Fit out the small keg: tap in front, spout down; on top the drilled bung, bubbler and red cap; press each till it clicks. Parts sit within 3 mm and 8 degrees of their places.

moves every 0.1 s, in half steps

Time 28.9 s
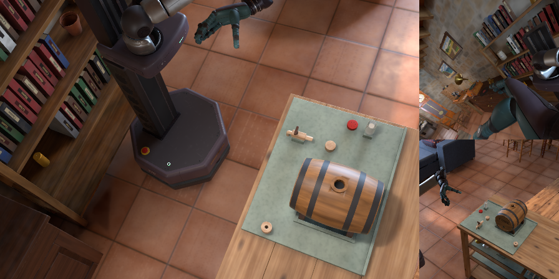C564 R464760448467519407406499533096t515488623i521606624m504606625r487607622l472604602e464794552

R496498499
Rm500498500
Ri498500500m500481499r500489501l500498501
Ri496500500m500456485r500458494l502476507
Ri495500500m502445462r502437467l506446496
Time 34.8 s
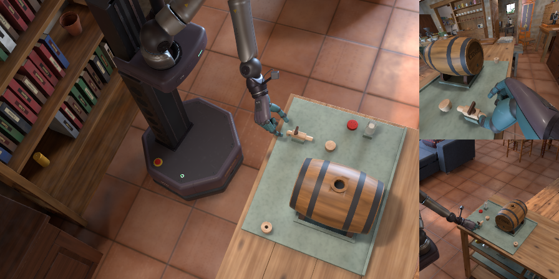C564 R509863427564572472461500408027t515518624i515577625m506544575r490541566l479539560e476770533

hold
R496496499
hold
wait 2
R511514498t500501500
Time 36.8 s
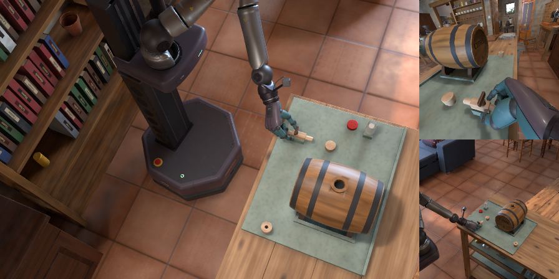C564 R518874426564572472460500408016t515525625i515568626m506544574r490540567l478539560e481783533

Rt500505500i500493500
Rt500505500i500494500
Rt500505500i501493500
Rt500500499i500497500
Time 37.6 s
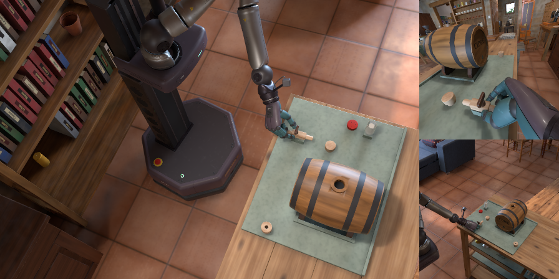C564 R518874426564572472460500408008t515529624i516561625m506544572r490540564l479539557e481783533

R495466495m500500497r500500497l501500497
R485452476m500500497r500500497e495450476
R466450448m500500497r500500497l500500498e504438442
R446462419m500500497r500500497l500500498e514432399
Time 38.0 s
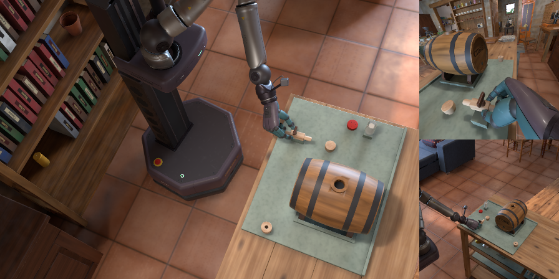C564 R515866420563572472460499408008t515530624i516561626m506544568r490540560l479539554e480776529

R434476398e519440373
R430488391m500500497r500501497l500501498e518454361
R428494388e513464355
R426496388m500500497e503470353
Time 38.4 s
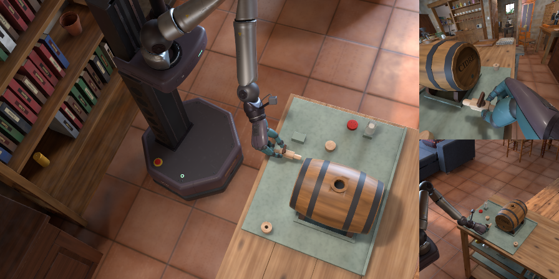C564 R504864402564572472460500408008t515530624i516561626m506544565r491541557l479540552e483767506

R427496386m500501498r499501499l500501499e494478356
R442496391
R470496403
R498498424m500500499r500502499l500501499
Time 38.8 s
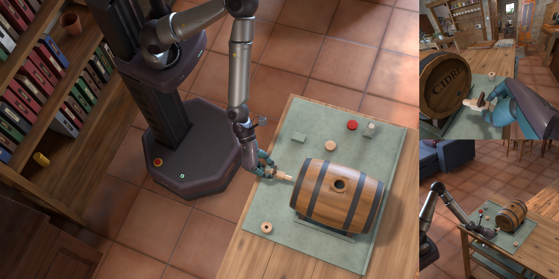C564 R496864384564572472460500408008t515530624i516561626m507545563r490542556l478541551e482764484

R517498450
R518498473
hold
hold
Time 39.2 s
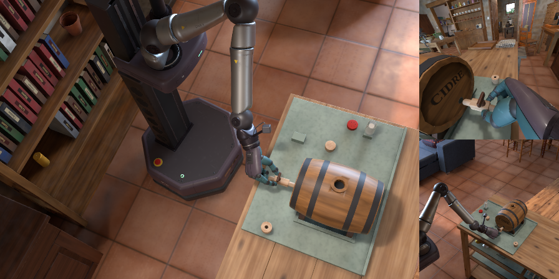C564 R499864379564572472460500408008t515530624i516561626m507545562r490543556l478542550e482764479

hold
R502500498500502498500
R507500495501504496500
R511498494501504496500
R512498492
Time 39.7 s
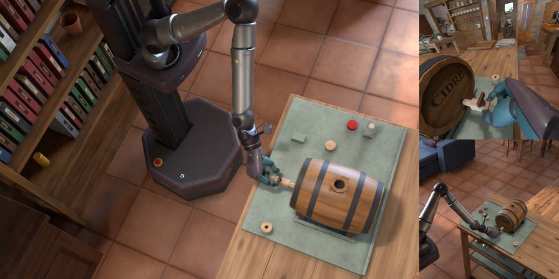C564 R500864378564571471458501409008t515530624i516561626m507545562r490543556l478542550e482765479

R514498493
R512498492
hold
hold
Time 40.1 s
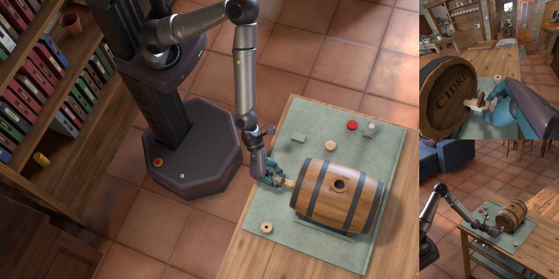C564 R502864377564571471458501409008t515530624i516561626m507545562r490543556l478542550e482766479

hold
hold
R500500500t505528489i505472488m500500501r500500501l500500501
R500500500500502500500t507542478i509460476
R502500502498504502500t507544475i509458473
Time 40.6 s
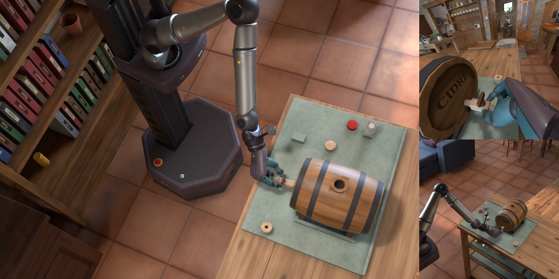C564 R503864377564571471458501409007t515531624i515561625m507545563r490543557l478542551e483766479

R502498502495506503500t507545474i510457472
R502498502495506503500t507544475i510456472r500500499
Rt507542477i510454471
Rt508540478i511452470m500500499
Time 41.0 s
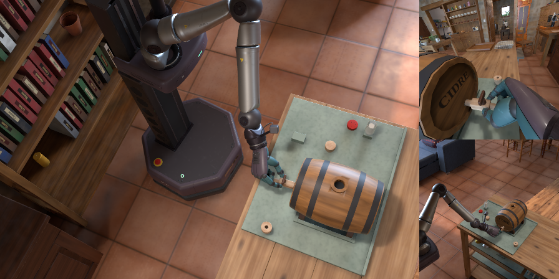C564 R503864377562571467455498411005t515534623i515564626m507545563r490543556l478542551e485769483

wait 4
R496500499
hold
hold
R496500499500502498500
R498500500498504498500
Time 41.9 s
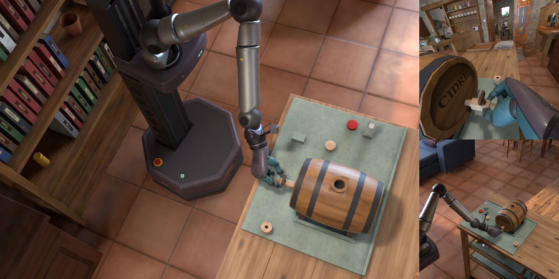C564 R503864377562571467455498411005t515534623i515564626m507545562r490543556l478542551e485769483

R502500498
R507500497498504498500
R511498496498504498500
R513500495
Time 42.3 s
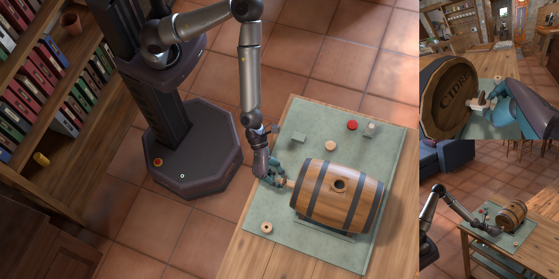C564 R504864377562570465453498412005t515534623i515564626m507545562r490543556l478542551e486771485

R514498493
R510500492
R510498492
R510498492
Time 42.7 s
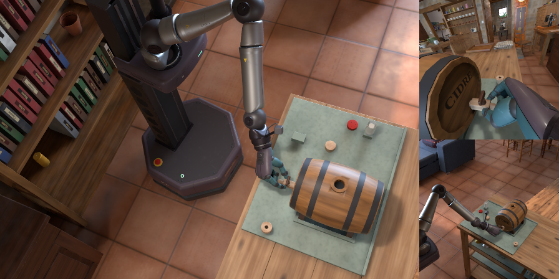C564 R507864376562570465453498412005t515534623i515564626m507545562r490543556l478542551e486772485

R510498492
R512498492
R514498491
R516498491
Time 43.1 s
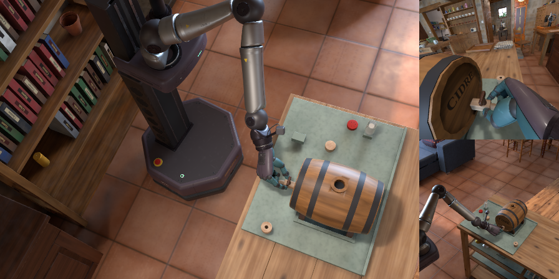C564 R508864376562570465452498412005t514534623i515564626m507545562r490543556l478542551e487773485

R519498490
R521500490
R498500498500500500500t508541476i511453471
hold
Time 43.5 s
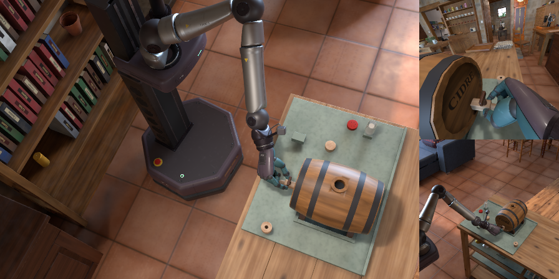C564 R508864376562570464452498412005t513534623i515564626m507545562r490543556l478542551e487773485

hold
hold
hold
hold
R496500499498498498500
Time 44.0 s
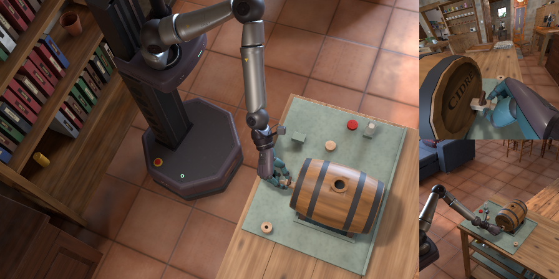C564 R508864376561570464452498412005t514534623i515564626m507545562r490543556l478542551e487773485

R494498501
hold
R494498501
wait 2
Rt503523491i505473490
R492496500t499500500i500499500
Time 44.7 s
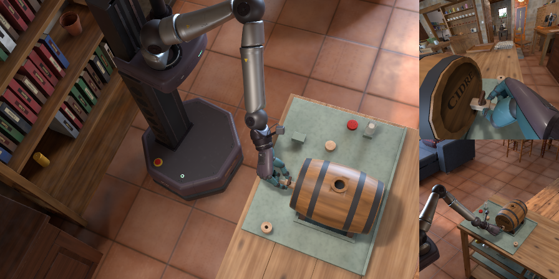C564 R507864376562570465453498412006t514534623i515564626m507545562r490543556l478542551e487773485

R491496502t500498500i500502500
R491492504t500497500i500504500
R484482509t500490500i500510499m500500502r500499502l500500501
R474468509t501476500i500521499m500499507r500500504l501497503
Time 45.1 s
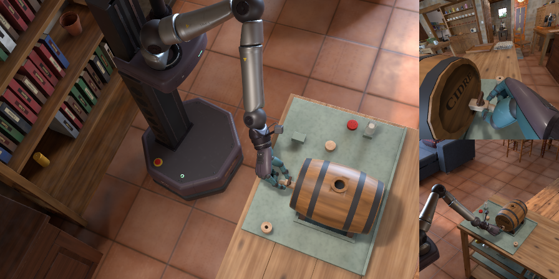C564 R506863376562570464452498412014t514528623i515569626m507545563r490543556l478542552e486771486

R454456496498504498500t501480500i500515499m500499508r500499503l500499503
R433452477498510498500t501489501i500508500m500499507r500498506l501498505
R426470445497520493500m500500505r500498505l501499504
R428496415496528491500r500499505l501499504
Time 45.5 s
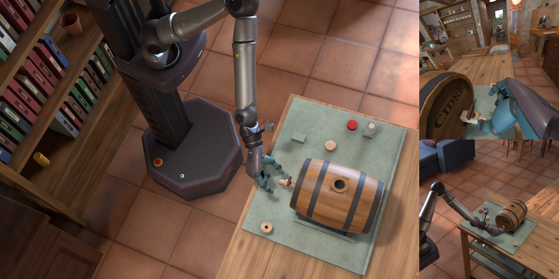C564 R497856373561568461448498415039t515509625i515584625m507544572r490540563l479539557e482764483

R434524398496534491500m500500502r500500502
R439538393494536490500r500500502
R453552398494536490500l500500501
R465560405494536490500
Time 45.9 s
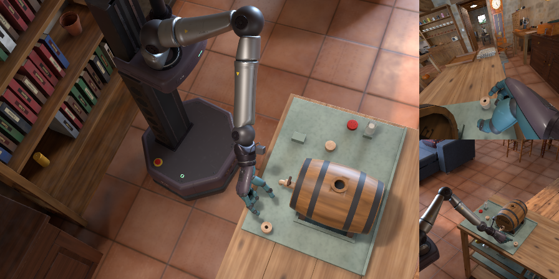C564 R487861355556564447432499427039t515510625i515584626m507543574r490540566l479539559e486777472

R487560428496530491500
R502550451497522493500
R507530475
hold
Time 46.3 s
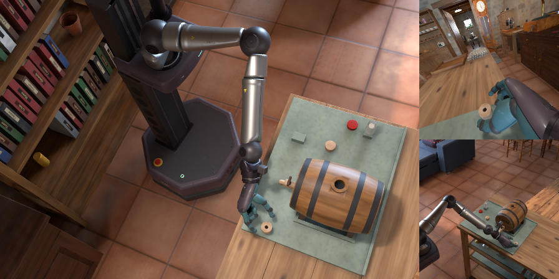C564 R486870344550561438422501438039t515510625i515584626m507543574r490540566l479539560e490796470

hold
R498500500
hold
hold
R498500500t500503500i501496500
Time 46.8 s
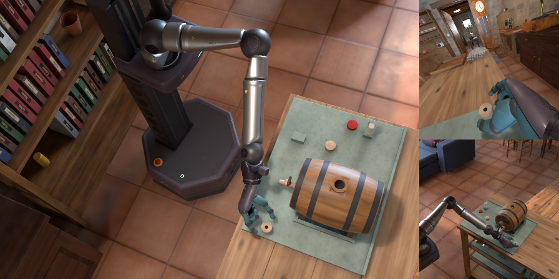C564 R486871344550560438422500438039t515510625i515584626m507543574r490540566l479539560e490798470

R500504498t501519498i502481498m500500498r500500498l500501498
R503508497t500506499i500493499m499500500r500500499l501500500
R503510495t499497500i499504500r500500501
R503512495r500500501l500500501
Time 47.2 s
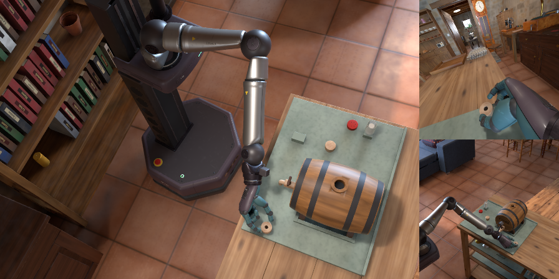C564 R487872343550560438422500438027t515518624i515576625m506543573r490540565l479539559e490799470

R503512497m500500501
R501512496t500498500
R500512498
R498512498
